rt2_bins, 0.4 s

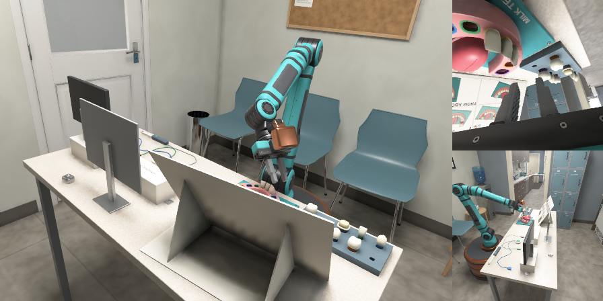R 512 140 102, 48 58 -66, -77 64 0, 25. Base. Camera 1334 379 569, -80 -42 -42, -49 87 7

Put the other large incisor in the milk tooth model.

0 138 199 131 129 128 163 189 128 128 128
